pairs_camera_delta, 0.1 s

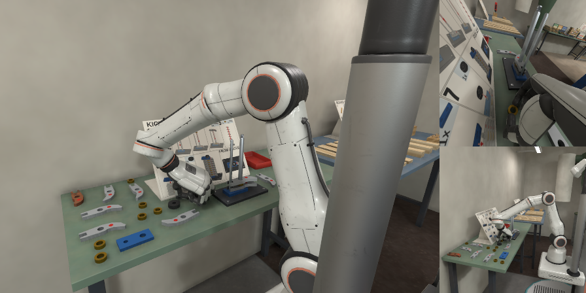R -95 195 885, -9 81 58, 99 5 9, 10, tips 24 43 154, 25 88 155, 9 62 104, -14 57 93, -30 56 84. Base. Camera 451, 2 -95 -30

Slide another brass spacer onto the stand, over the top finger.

position x=-1 y=-1 z=+0 rotation rx=-0.1 ry=-0.1 rz=+0.2 grip=-10 thumb thumb_x=+2 thumb_y=+14 thumb_z=-6 index index_x=+2 index_y=-13 index_z=-6 middle middle_x=+0 middle_y=-1 middle_z=-4 ring ring_x=+0 ring_y=+0 ring_z=-3 little little_x=+1 little_y=+1 little_z=-4 | base forward=+0 left=+0 turn_left=+0.0
